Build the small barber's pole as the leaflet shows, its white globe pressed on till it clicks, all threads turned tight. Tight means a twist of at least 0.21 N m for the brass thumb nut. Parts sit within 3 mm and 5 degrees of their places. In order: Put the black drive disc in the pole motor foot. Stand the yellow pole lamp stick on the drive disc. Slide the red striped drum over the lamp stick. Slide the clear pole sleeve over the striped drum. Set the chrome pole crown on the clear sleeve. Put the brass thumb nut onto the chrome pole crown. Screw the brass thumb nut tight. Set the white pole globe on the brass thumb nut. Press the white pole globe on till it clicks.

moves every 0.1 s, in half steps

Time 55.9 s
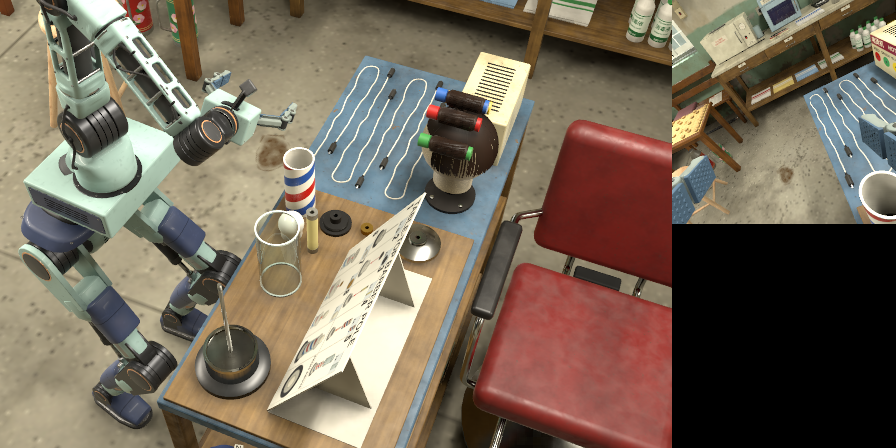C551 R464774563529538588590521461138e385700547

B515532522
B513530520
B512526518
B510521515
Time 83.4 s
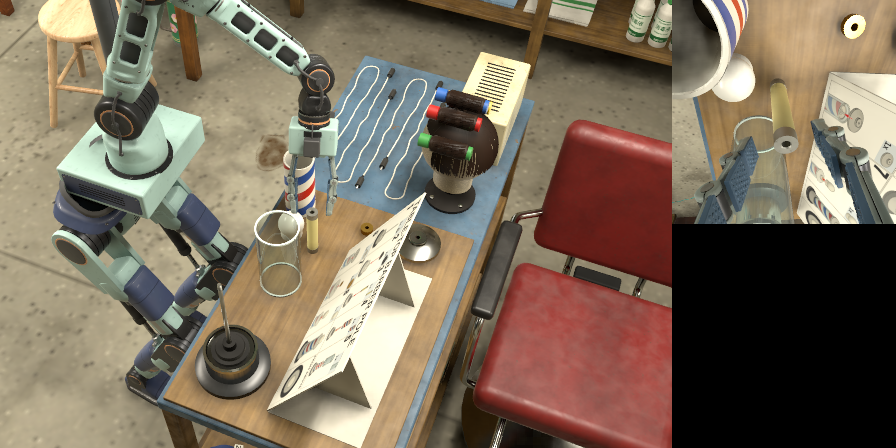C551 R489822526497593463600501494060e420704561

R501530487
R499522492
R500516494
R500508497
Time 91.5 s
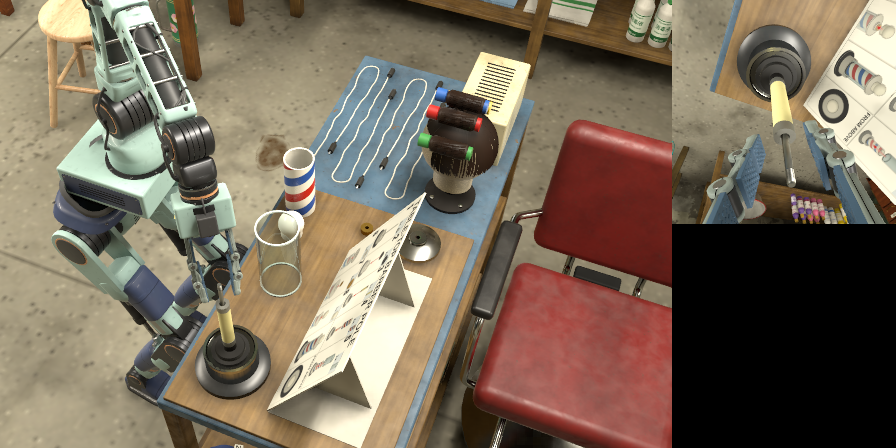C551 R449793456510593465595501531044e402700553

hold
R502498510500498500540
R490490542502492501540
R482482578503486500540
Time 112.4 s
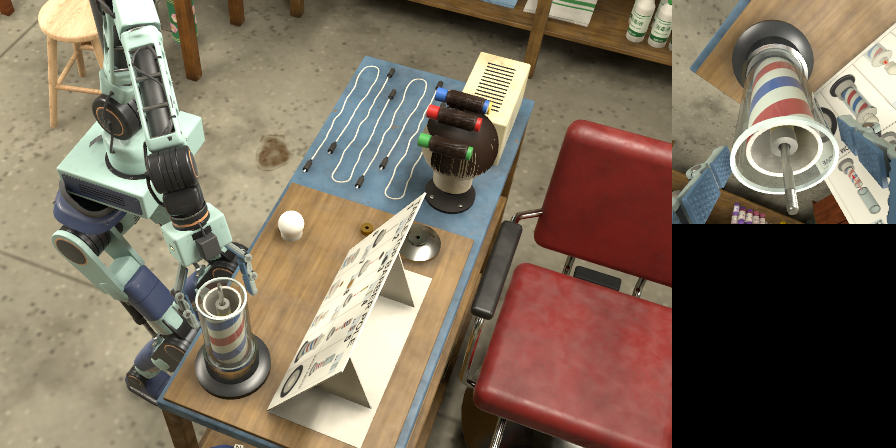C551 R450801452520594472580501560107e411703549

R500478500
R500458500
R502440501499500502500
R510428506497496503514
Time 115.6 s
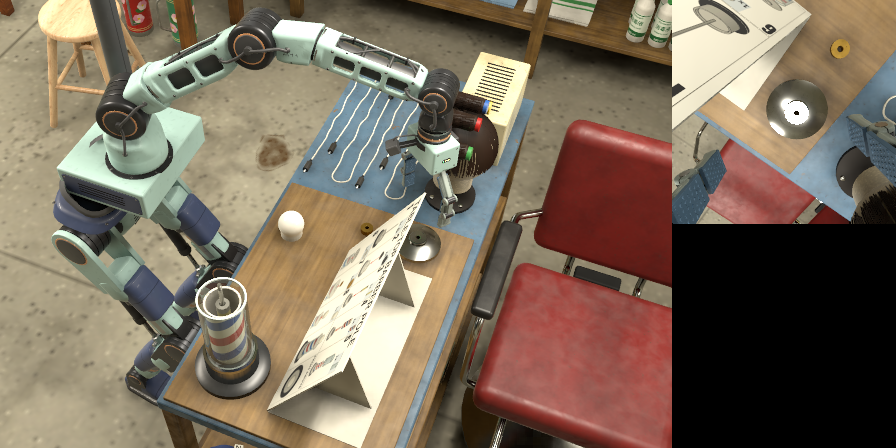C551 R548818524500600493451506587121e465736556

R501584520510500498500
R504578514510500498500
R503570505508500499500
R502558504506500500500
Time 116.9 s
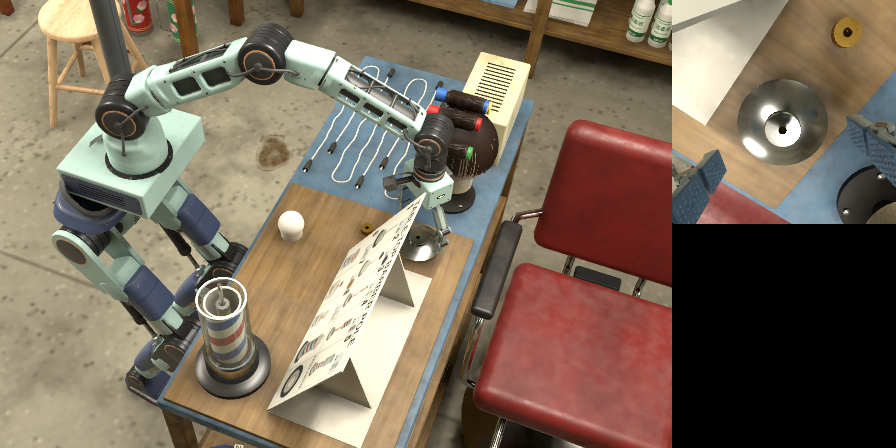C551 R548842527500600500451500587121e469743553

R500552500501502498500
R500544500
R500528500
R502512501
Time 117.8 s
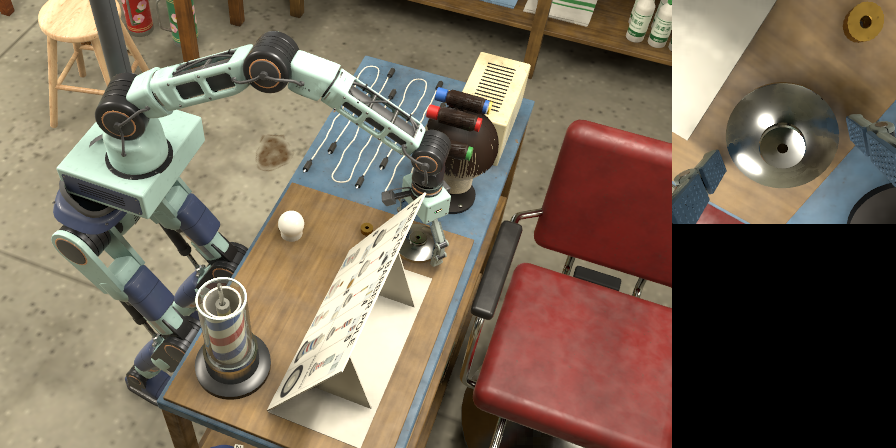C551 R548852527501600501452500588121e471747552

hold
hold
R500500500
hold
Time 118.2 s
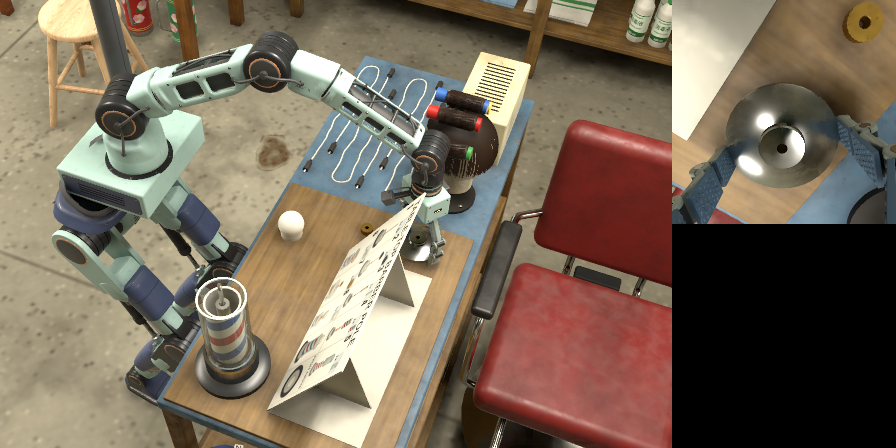C551 R548852527501600500452500588103e471747552

hold
hold
R500486500
R500466500
R500438500e489478509
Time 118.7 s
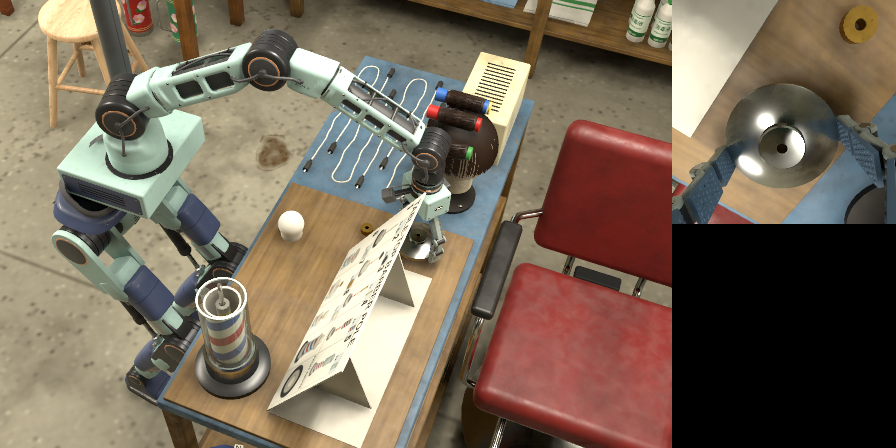C551 R548849527501600501452500588103e470745552

R500416500
R499400502
R497394500
R496394499
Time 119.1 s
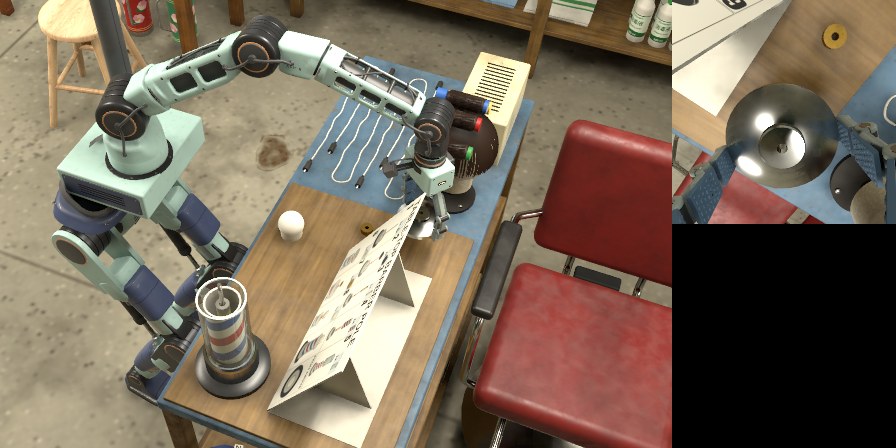C551 R548831527501600500452500588103e466738554

R496394499
R493396499
R490398499500502500500
R486394501500504500500
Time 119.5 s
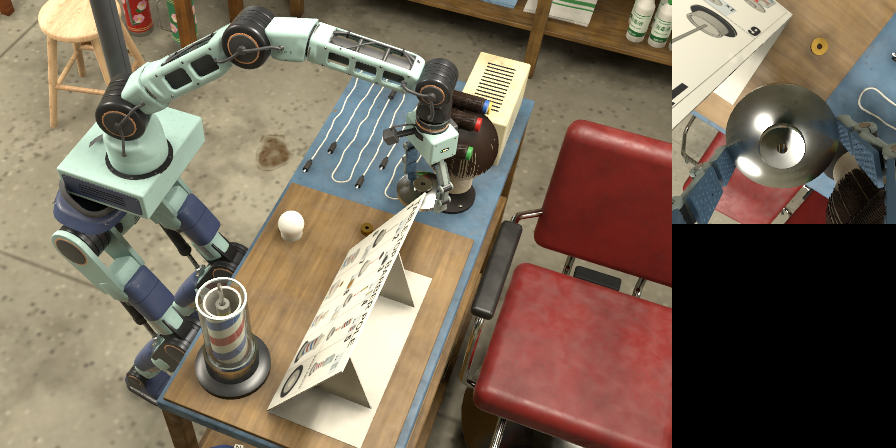C551 R546805527501600500453500588103e462733554

R480396501
R476398500500504503500
R469400499500508503500
R459408498500510500500
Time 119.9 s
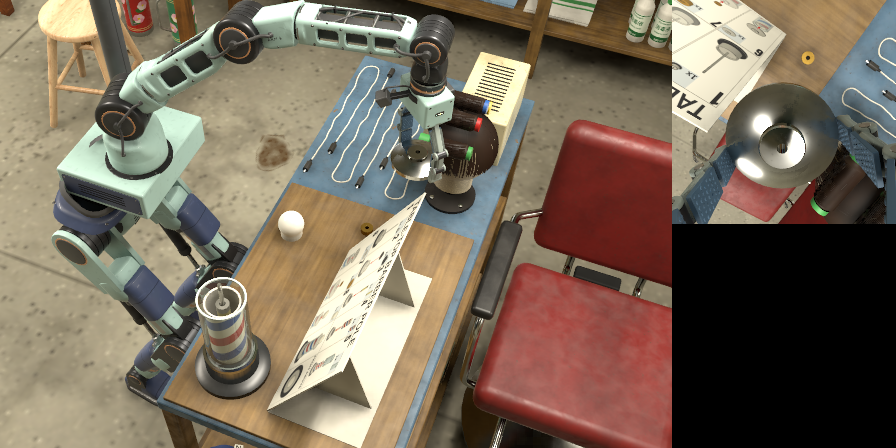C551 R541783527500600500456500590103e459730553

R446408495500512500500
R434416490500516500500
R425430485502520501500
R415446476502524501500
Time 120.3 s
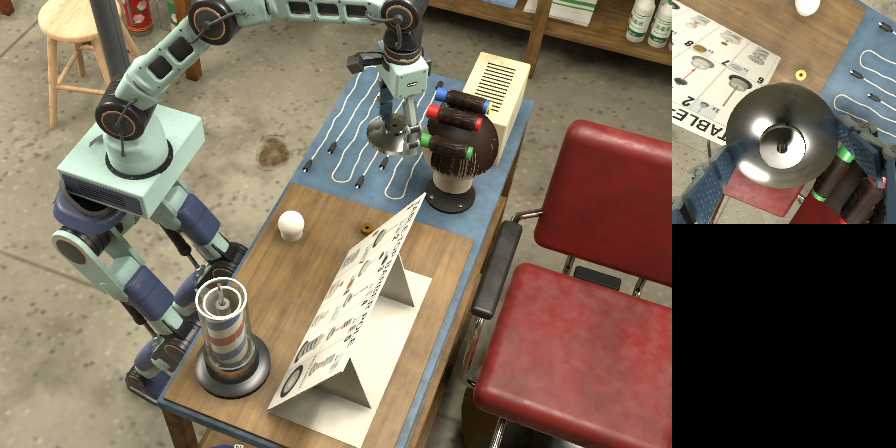C551 R528764525501600500468500595103e447719554

R411458465499530502500
R409472455499534502500
R415484449502534501500e442466508
R421494441502536501500
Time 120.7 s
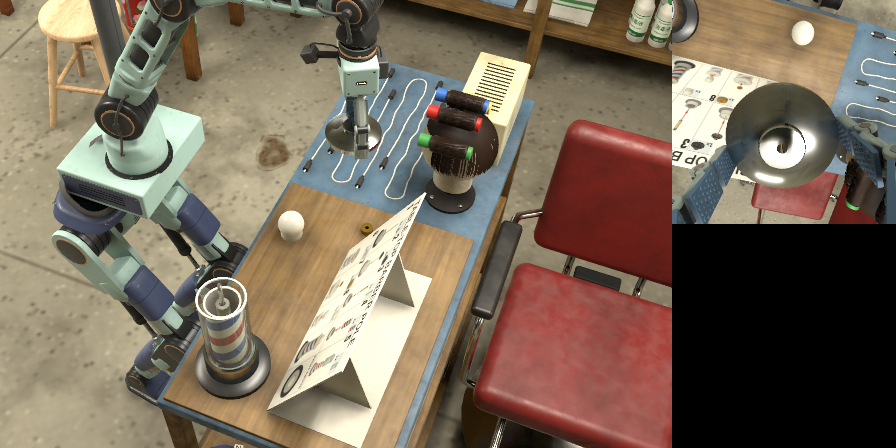C551 R508758516501600500491500600103e432709556

R428500437499536502500
R432508432499536502500
R436512430499536502500
R440514426499538502500
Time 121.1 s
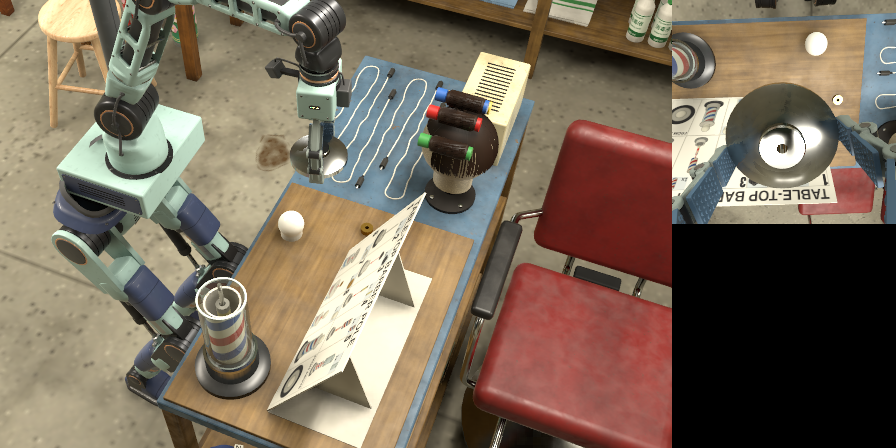C551 R493759501501600500519500598103e424705555

R443518426500538500500
R444522424500536500500
R442524420499536502500
R444526419499536502500
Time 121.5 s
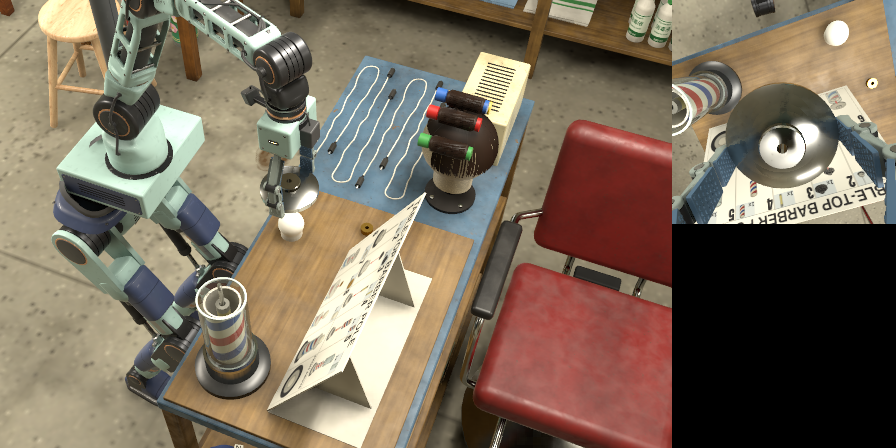C551 R480764485501600500546500589103e422705551

R444528419500534500500
R442530417500532500500
R441530419499532502500
R437532420499530502500
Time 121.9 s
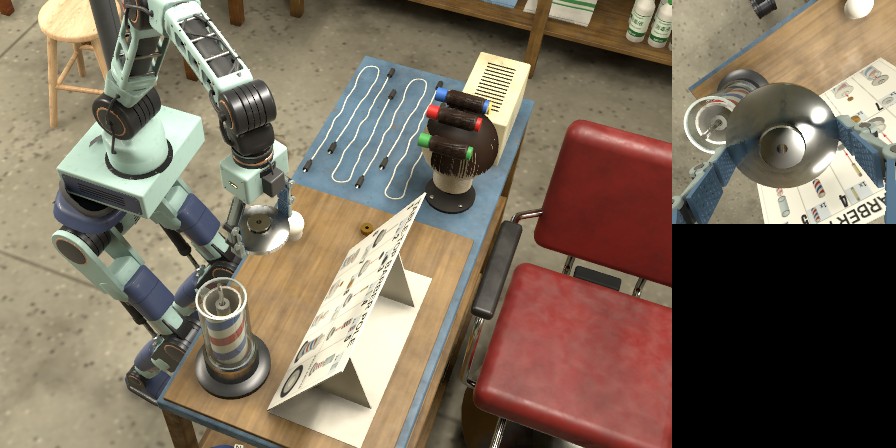C551 R467771467500600500567500574103e424708543

R437532426497526500500
R439528436497522500500
R447524448500516500500
R464520465500508500500
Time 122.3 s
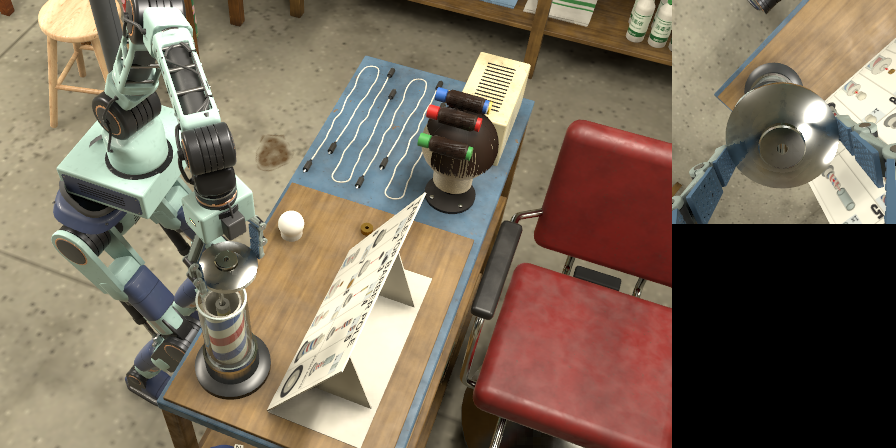C551 R454777453500600500579500562103e424711536

R479514482499504502500
R491506495
hold
hold
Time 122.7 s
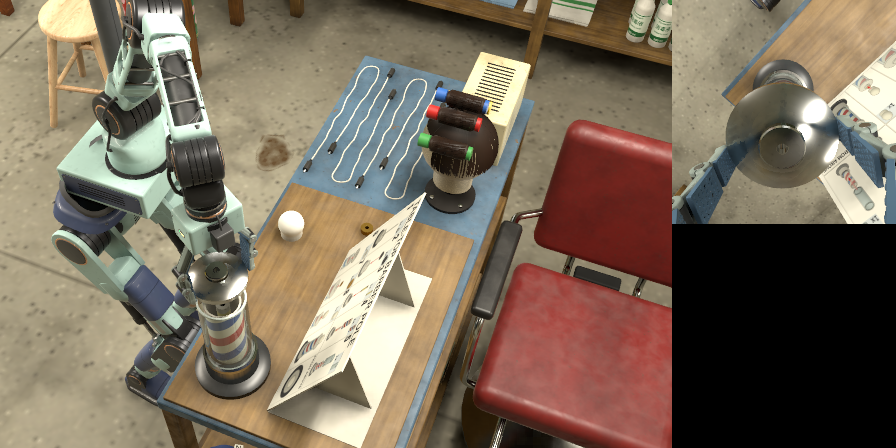C551 R451779450500600499580501560103e424711534

hold
R500500500
R500504500498500499500
R500508500
R500508500
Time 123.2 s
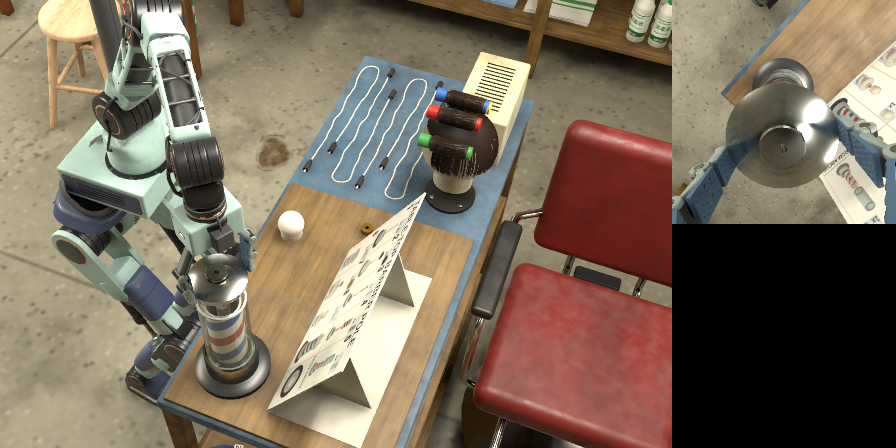C551 R451781450500600498580501560103e424711535

R500510500
R502510501
R502508501
R500506500
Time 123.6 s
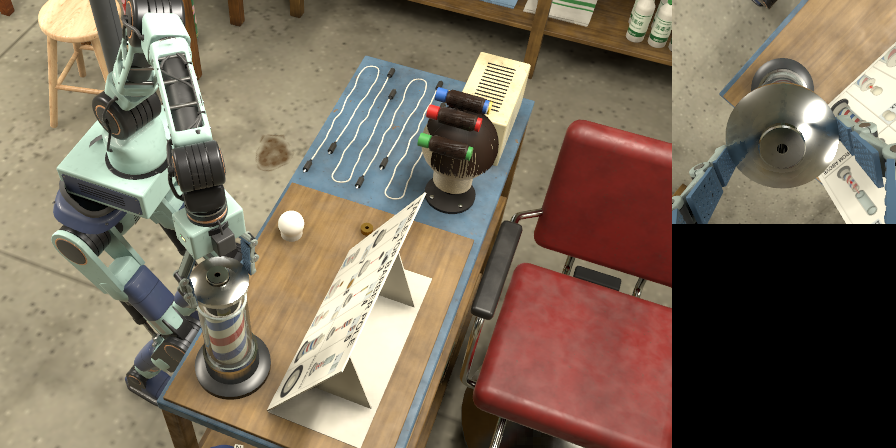C551 R451783450500600498580501560103e424711535

hold
R500502500
hold
hold
hold
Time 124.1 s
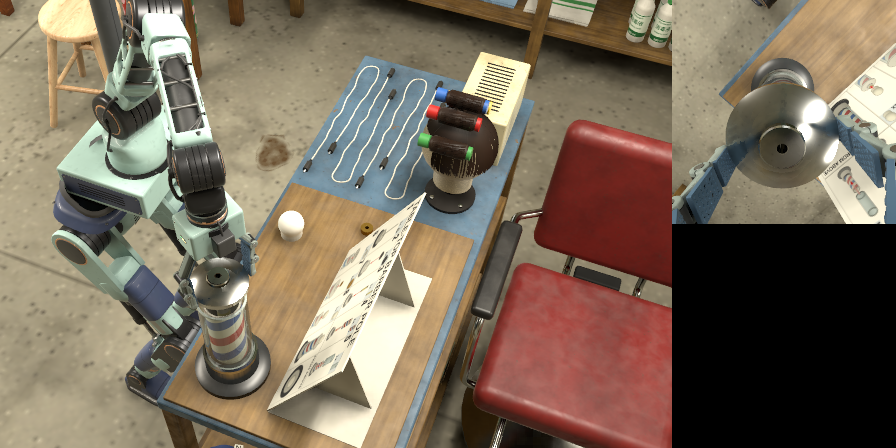C551 R451783450500600498580501560103e424711535

R499510502
R499520502
R500528500498500499500
R501532498
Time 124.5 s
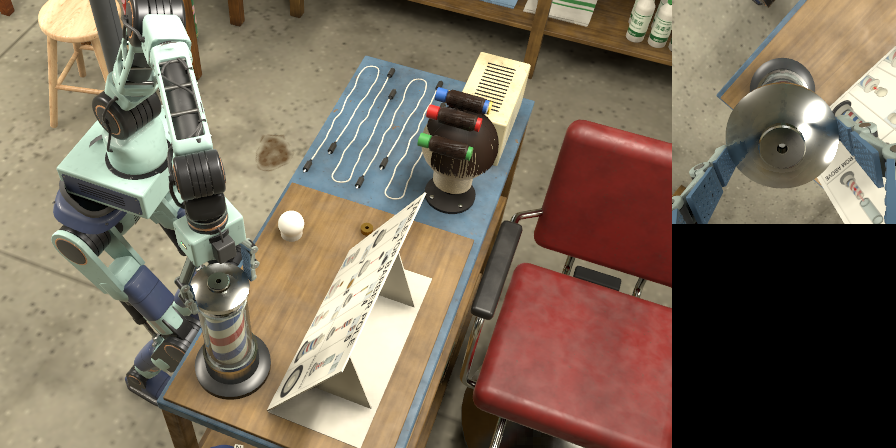C551 R451788450501600498580501560103e424711535

R500528500
R500522500
R500516500e510504501
R500514500
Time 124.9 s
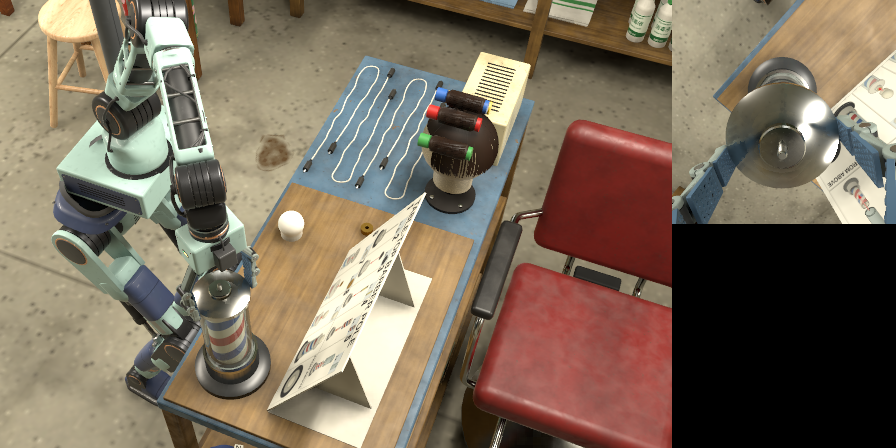C551 R451793450501600498580501561103e425711535

R500508500
hold
hold
R500502500500500500518
hold
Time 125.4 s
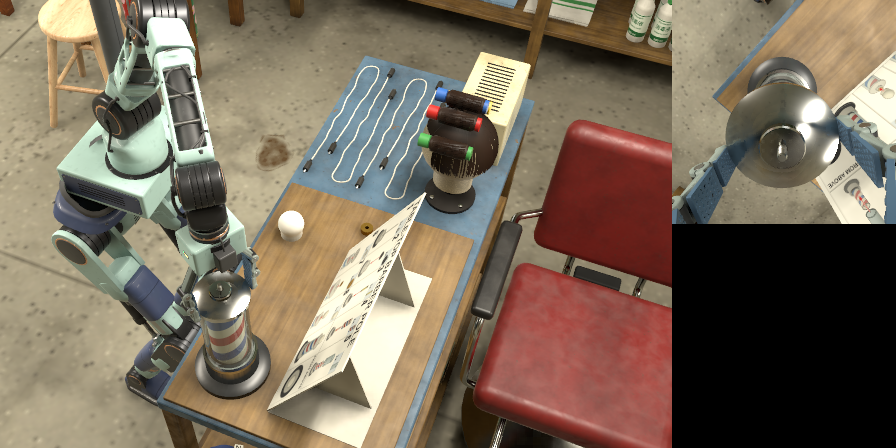C551 R451793450501600498580501561104e426711535

hold
hold
hold
hold
R500492500
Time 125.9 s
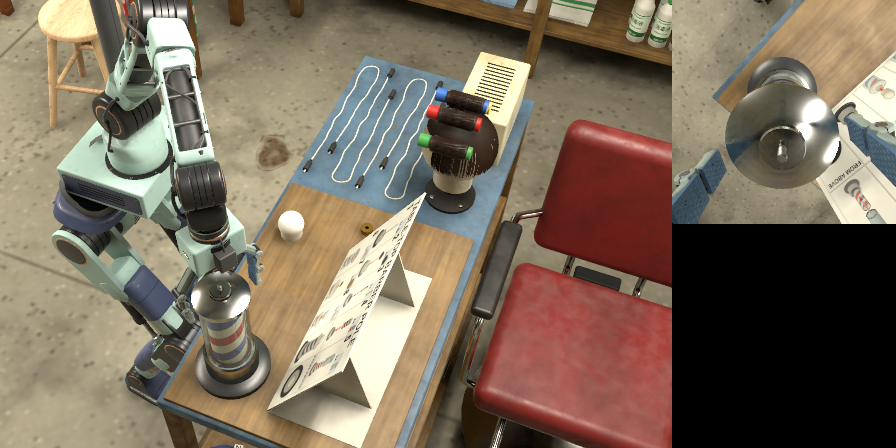C551 R451794450501600498580501561121e426711535

R500478500
R497454503
R494432510499496502500
R497426521497488503460
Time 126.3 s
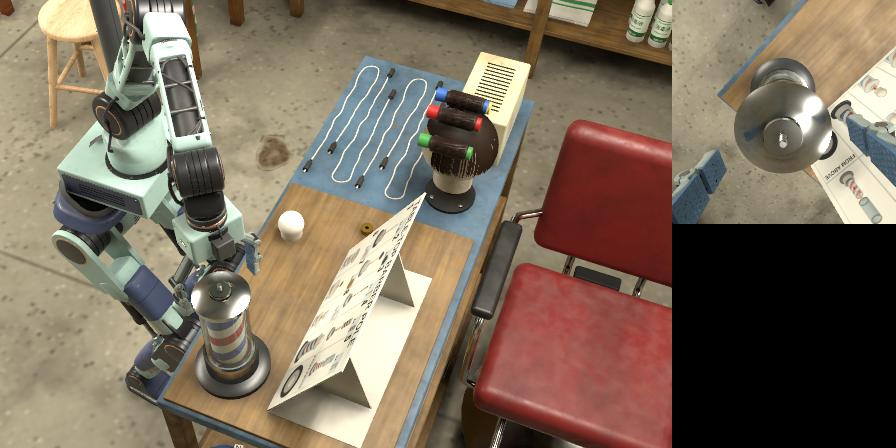C551 R451787451501600498579501561121e424710537

R506438532497476503460
R523462547500464503460
R541488565502452504460
R553512576502444504460
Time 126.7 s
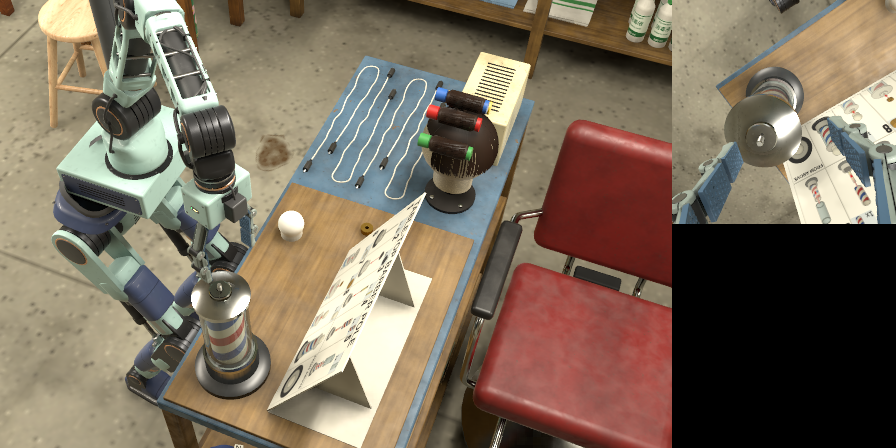C551 R455776461499600497560503580084e419706544

R559528578503442503470
R559538578503442503500
R562542575503442500500
R562544575503442500500
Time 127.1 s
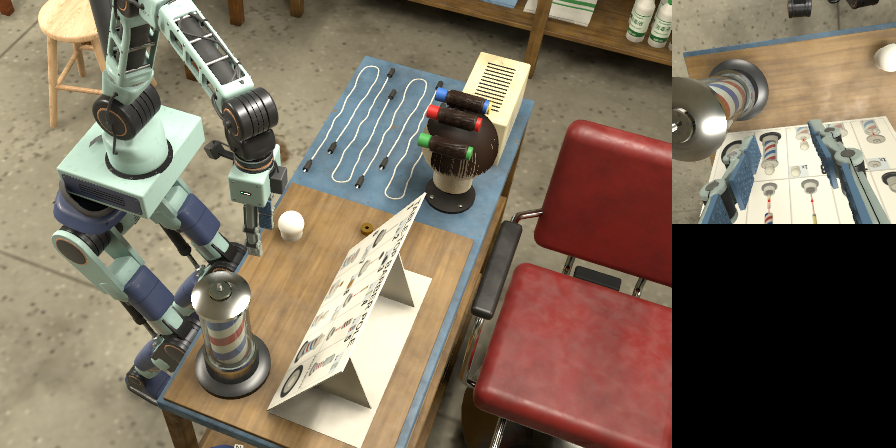C551 R469783478499600498519503598054e417704550

R560546574502442501500
R561548573502444501500
R562548575503444500500
R560548574503446500500
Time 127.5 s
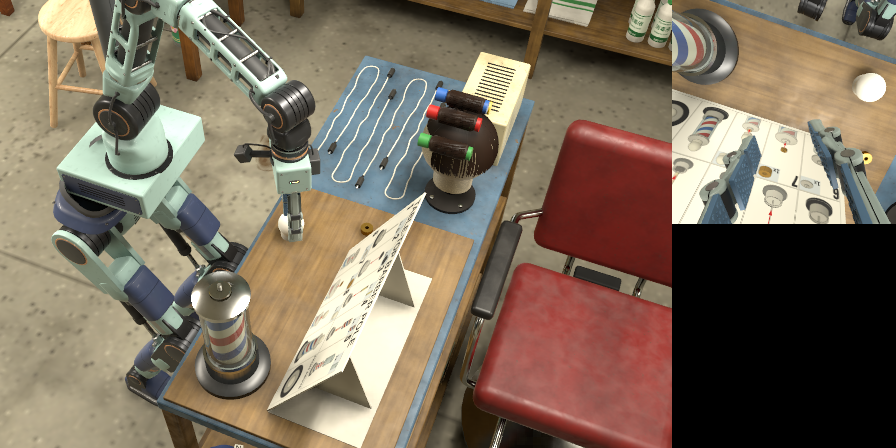C551 R482794495498600498476501597054e419704553

R559548573502450501500
R561550573500454500500
R560552571501460498500
R560550571501466498500
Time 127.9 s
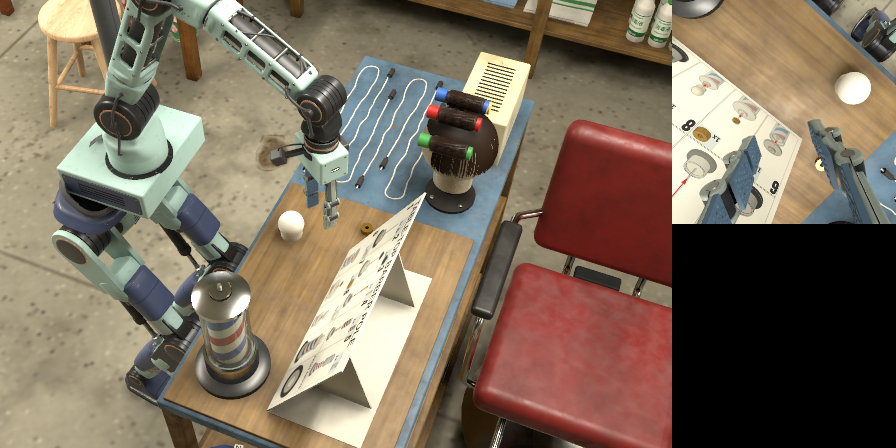C551 R494803509498600498446500584054e425706555

R559552573501474498500
R557554571501484498500
R557558569e549522517
R556562563e554528518
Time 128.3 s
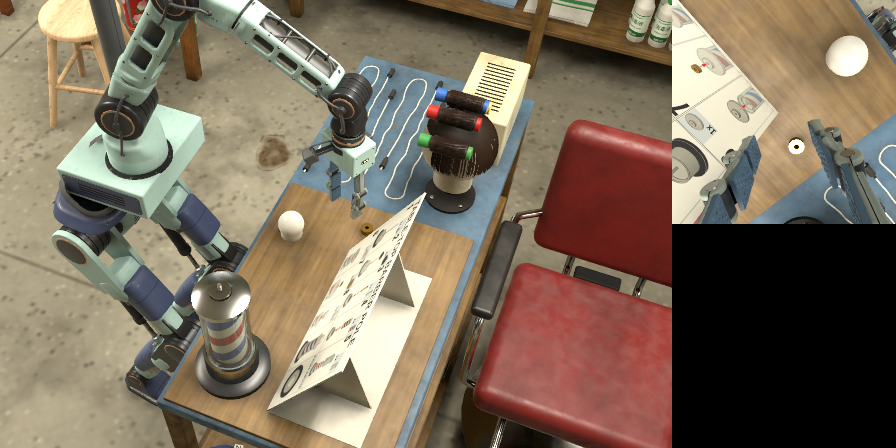C551 R506815524498600499433500574054e435710557

R555570559501500498500e555532514
R544574544
R533574529
R522560514
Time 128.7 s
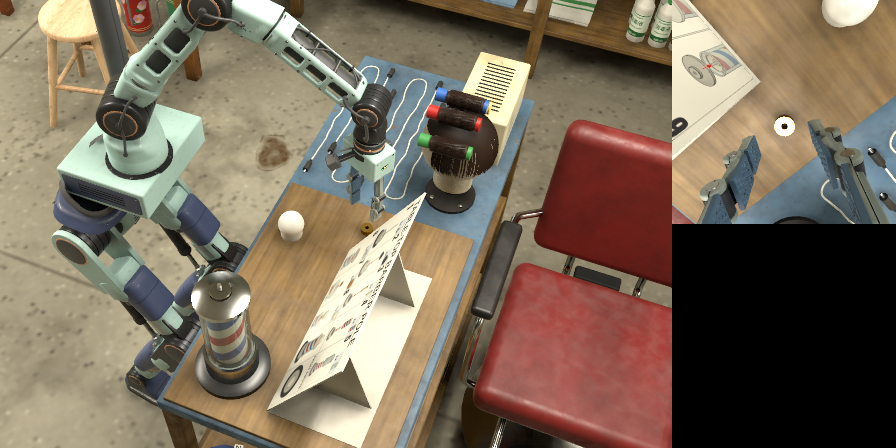C551 R518833536498600499433499574054e447718559

R509542505
R500522500
R498508499
hold
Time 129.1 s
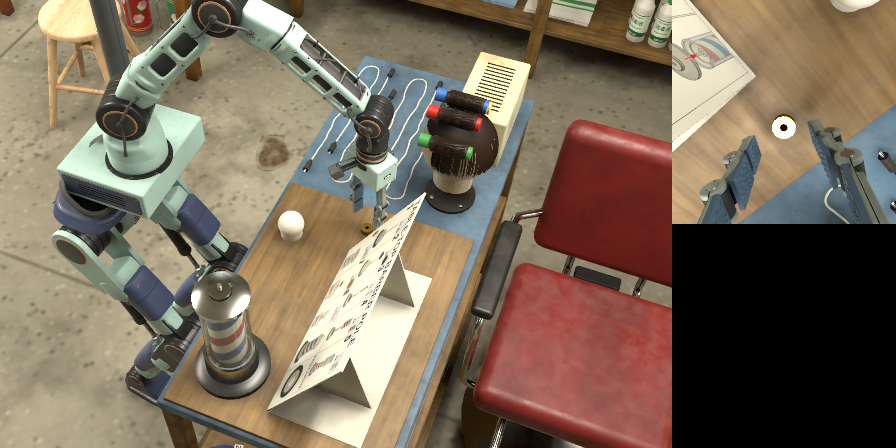C551 R519839537499600499433500574054e450720559

hold
R500512500
R500528500
R500542500
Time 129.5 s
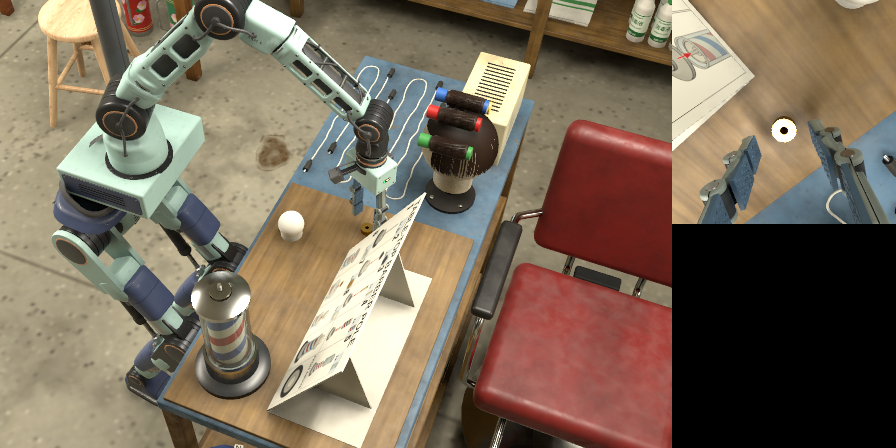C551 R519843537499600499433500574054e451721559

R500546500
R500536500
R500524500
R500512500
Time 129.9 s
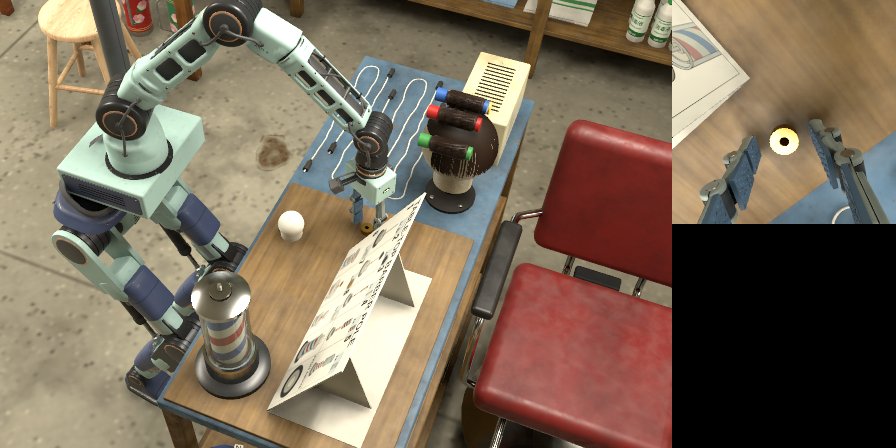C551 R519850537499600500433500574054e454724558

hold
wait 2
R500500500500500500470
hold
hold
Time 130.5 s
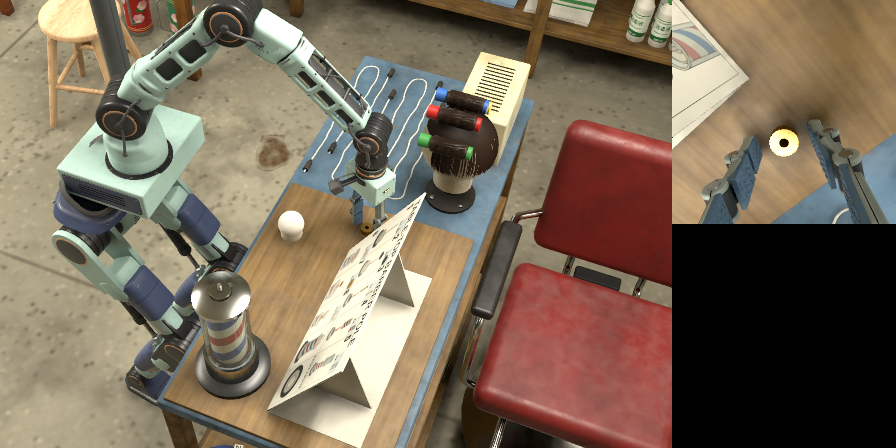C551 R519850537499600500433500574051e454724558

hold
hold
hold
hold
hold
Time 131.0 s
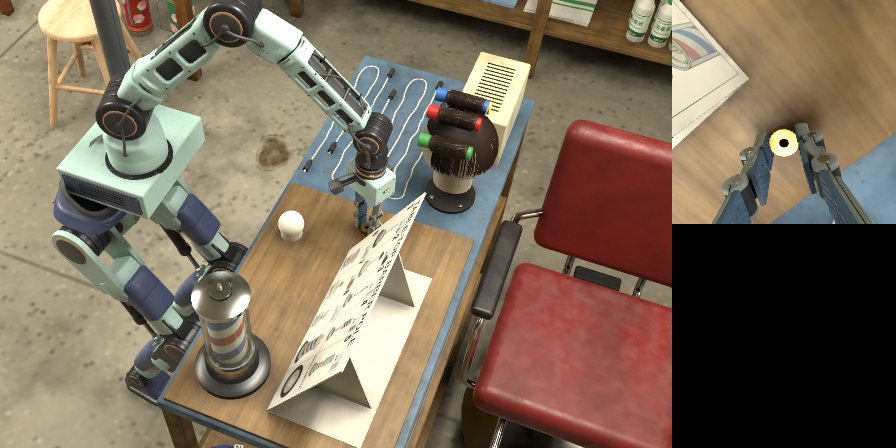C551 R519850537499600500433500574026e454724558

R497486500
R491470498
R471448493500498500500
R451432489500494500500
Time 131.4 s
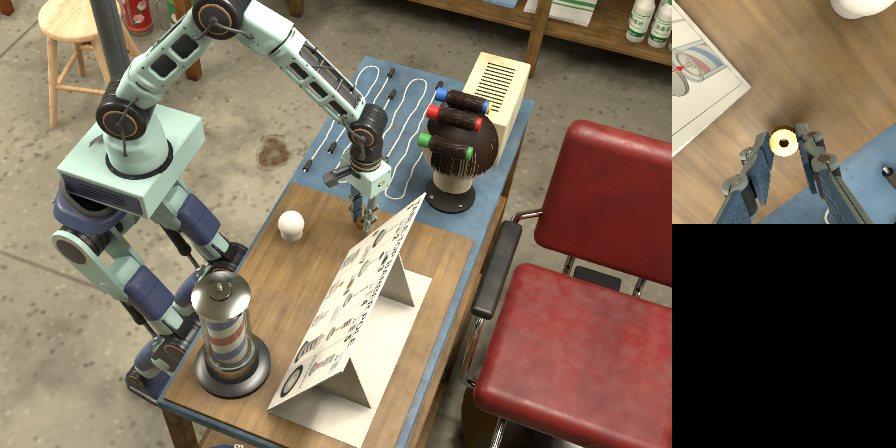C551 R514842536499600500432500573026e450720558

R436426481500492500500
R429430475502492501500
R426432466502490501500
R428432461500488503500
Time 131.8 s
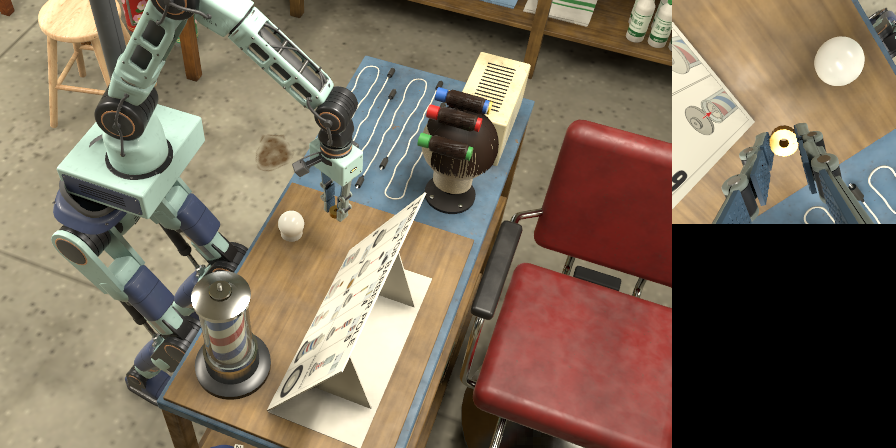C551 R499826530500600500427500568026e433709557

R431432455500486503500
R434434448500486503500
R440436442499486502500
R445436436499486502500
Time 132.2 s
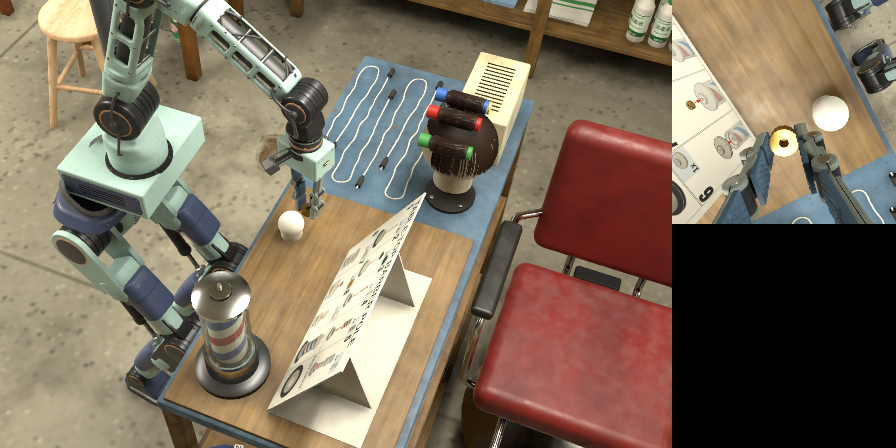C551 R485812518500600500420500560026e418703557

R450436432502484501500
R454436428502484501500
R458438426499484502500
R463438424499484502500
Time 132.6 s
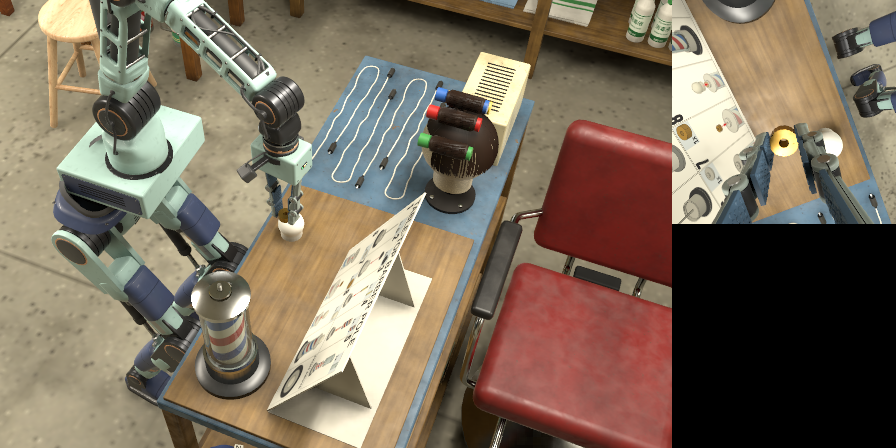C551 R476799504499600500414499551026e411702556

R464438420499484502500
R465444419500484500500
R466446417500484500500
R465448413499484502500
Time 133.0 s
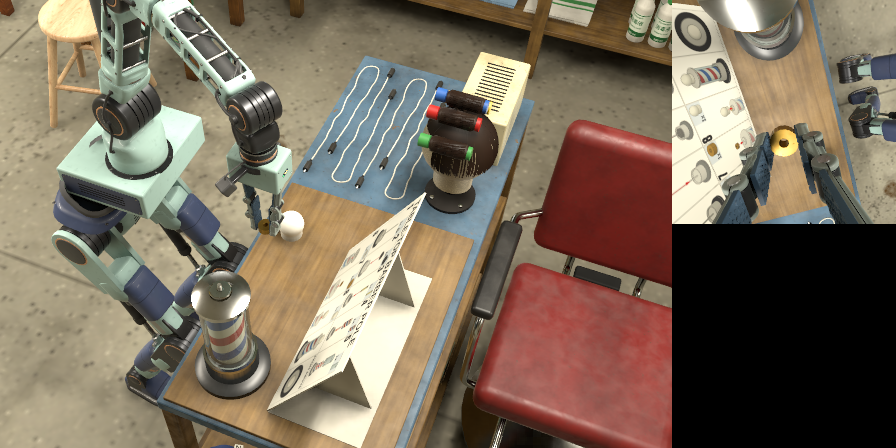C551 R468786486499600501408499540026e412702551

R463454412499484502500
R462458410500484500500
R459466408500486500500e526518456
R456474408499486502500
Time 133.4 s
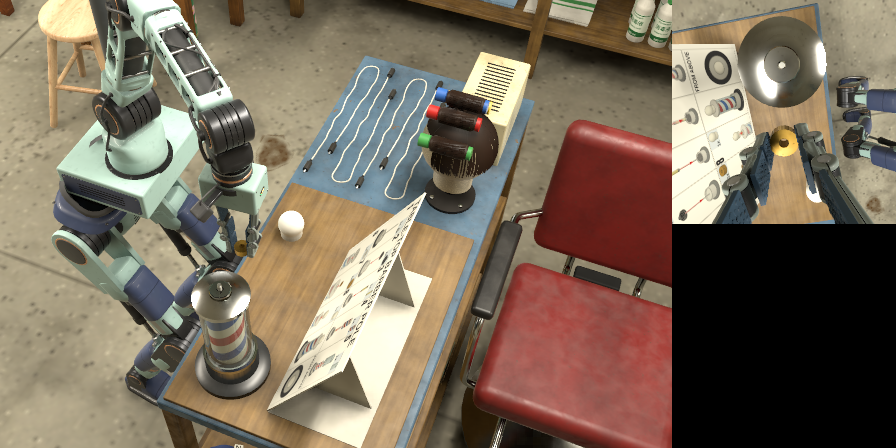C551 R459776464499600501404499528026e416706542

R457488419497488500500
R456500432498492499500
R469510457
R484514478499498502500
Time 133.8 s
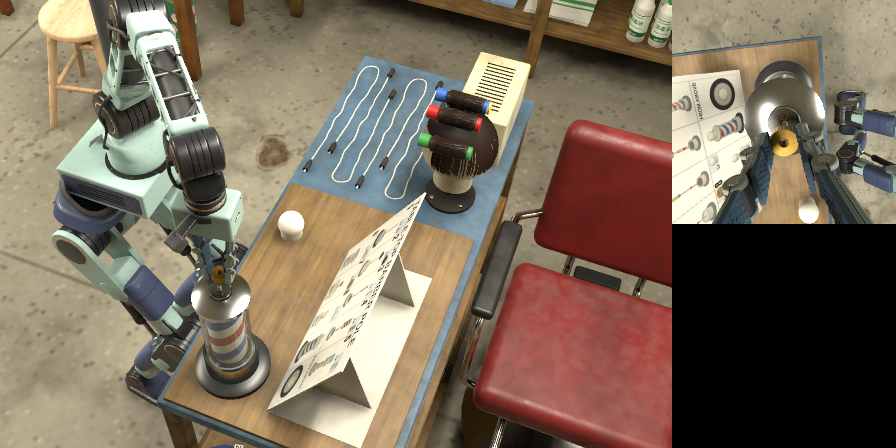C551 R451777452499600501403499523026e418709533

R494510492
hold
hold
R502498501
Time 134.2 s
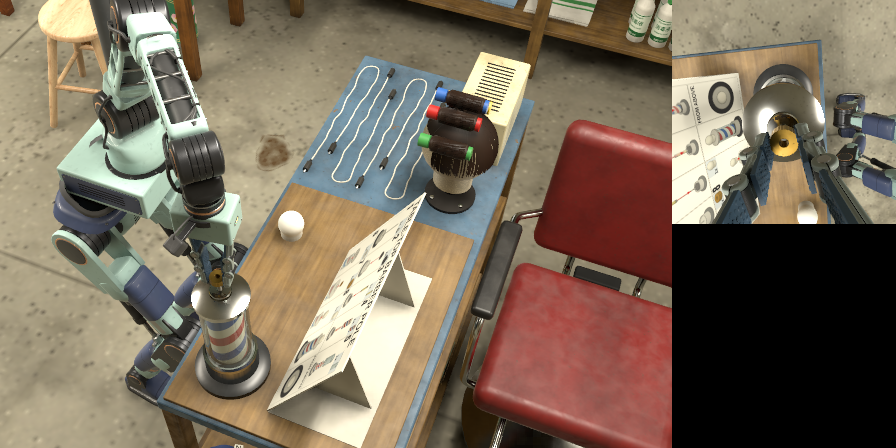C551 R450778451499600501403499522026e418710532

hold
hold
R500502500
R500506500
R500508500
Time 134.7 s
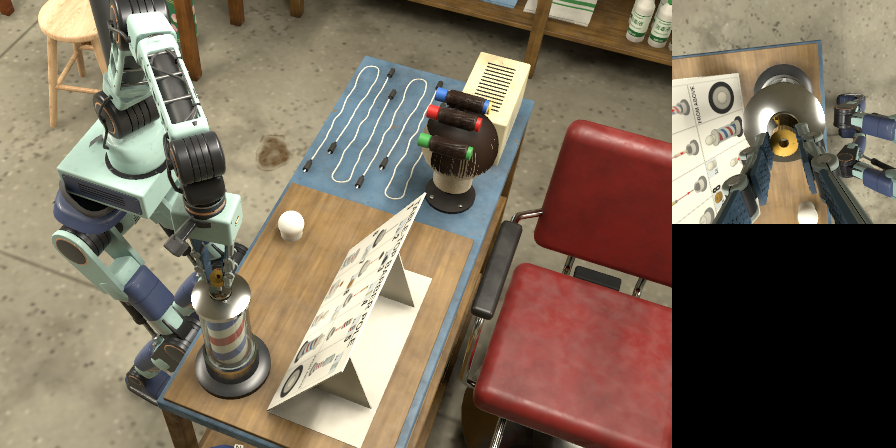C551 R450778451499600500403499523026e418710533

R500510500
R500510500
R500510500
R500510500
